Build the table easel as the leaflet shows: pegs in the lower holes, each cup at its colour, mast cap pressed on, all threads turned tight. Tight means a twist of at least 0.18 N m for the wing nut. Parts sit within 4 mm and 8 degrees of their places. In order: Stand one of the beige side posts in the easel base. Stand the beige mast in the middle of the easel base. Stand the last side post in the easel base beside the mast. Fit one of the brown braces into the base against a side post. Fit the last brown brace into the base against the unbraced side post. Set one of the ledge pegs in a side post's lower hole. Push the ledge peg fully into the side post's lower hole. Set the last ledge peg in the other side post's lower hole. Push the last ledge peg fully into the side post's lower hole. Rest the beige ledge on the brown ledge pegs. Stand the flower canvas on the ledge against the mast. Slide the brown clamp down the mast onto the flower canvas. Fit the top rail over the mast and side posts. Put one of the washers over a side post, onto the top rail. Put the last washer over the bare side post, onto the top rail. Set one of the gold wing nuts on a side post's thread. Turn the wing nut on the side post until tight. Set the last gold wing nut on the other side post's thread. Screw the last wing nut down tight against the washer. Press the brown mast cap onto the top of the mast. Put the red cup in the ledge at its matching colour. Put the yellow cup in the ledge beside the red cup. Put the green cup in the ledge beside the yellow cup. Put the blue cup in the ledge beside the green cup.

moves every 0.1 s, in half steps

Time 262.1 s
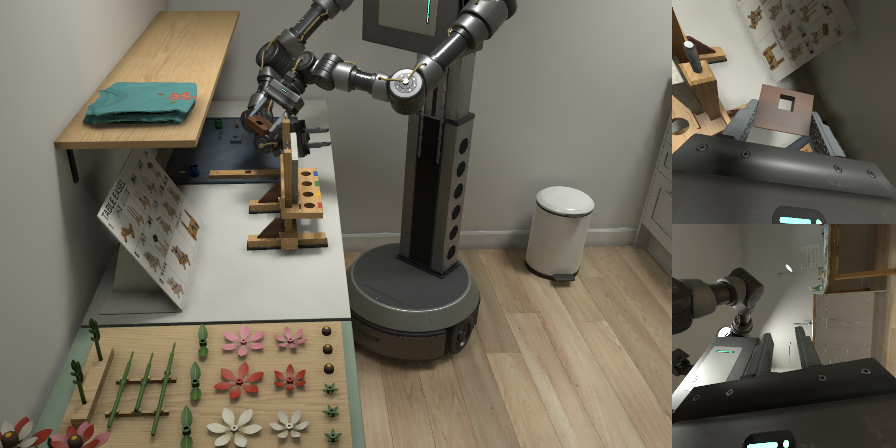C531 R497696712590478463516597480031e450658783 L448676686438563452424467556069e551648679

L500470500504504512500
L502444496507510520500
L506422491509516526500
L511410474509524521500
L517412457507530512500
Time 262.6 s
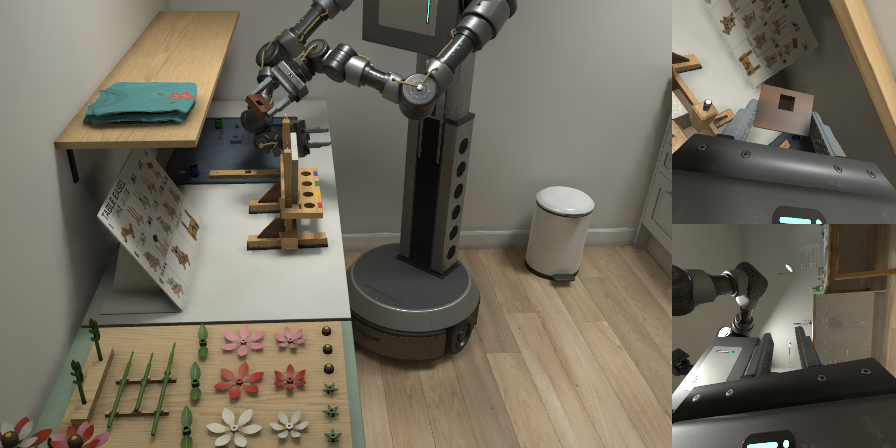C531 R497696712590478463516597480031e450658783 L449658682422554467439452563069e558649671

L526426438500534500500
L533442425494536489500e497498502
L538452418491538482500e481456475
L542456413487542477500e490410430
L547464417482542473500e510386404
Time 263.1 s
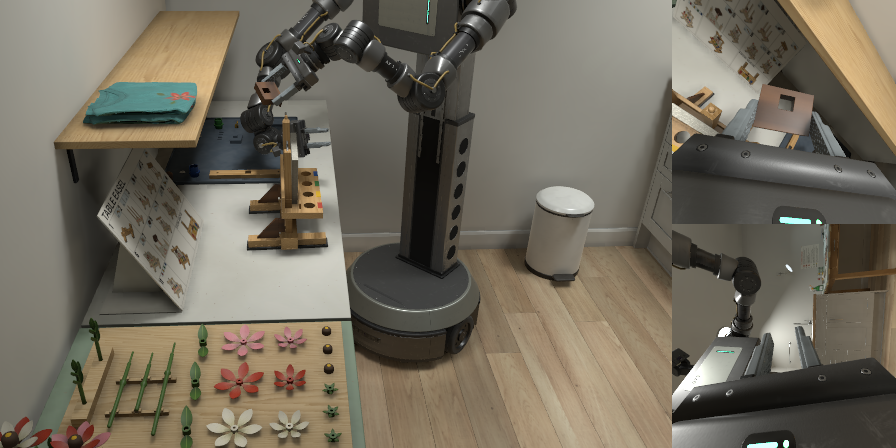C531 R496696712590478463516597480031e450658783 L458644662422562490460463584069e559644665

L550474424477540473500e529386405
L551490441472538476500e535404423
L549502455466538478500e540424440
L540514470467532483500e537448457
L530522480473524488500e528464471
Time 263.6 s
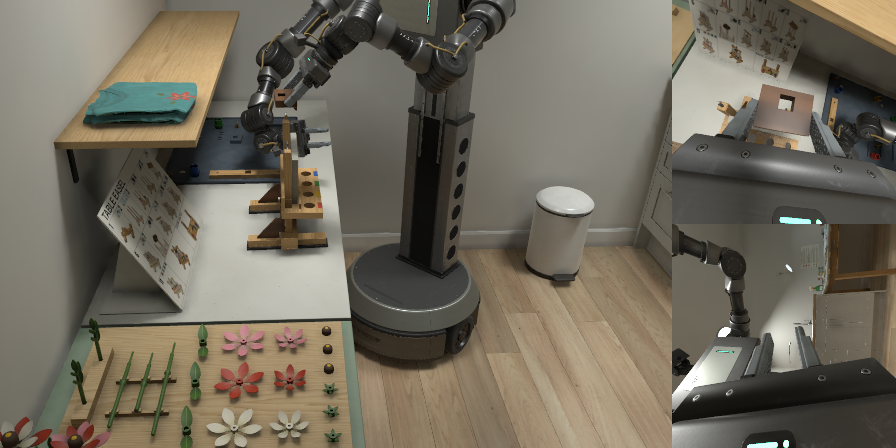C531 R497696712590478463516597480031e451658783 L470644650433574495486494599069e568621646

L519524488484514492500e521482481
L510520493492506496500e514492489
L503512498e505496496
hold
hold
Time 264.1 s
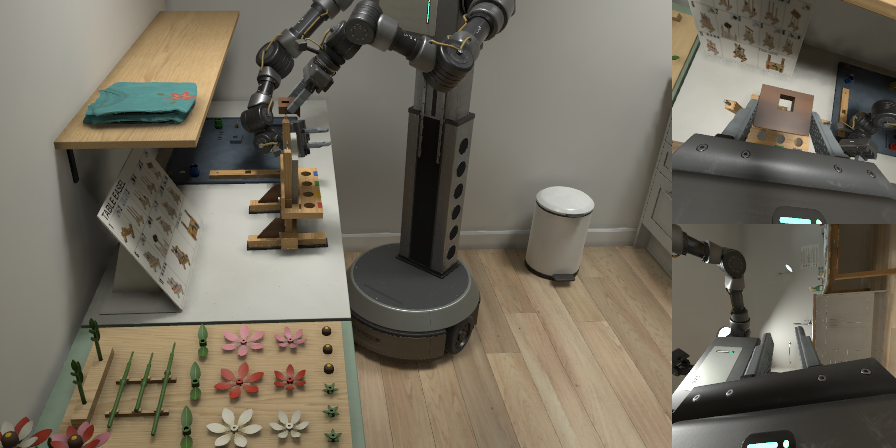C531 R497696712590478463516597480031e451658783 L472648648435576494490500600069e571619644

hold
hold
L501502502
L504508502e509500496
L503510500e512498493
L503510500e512498493
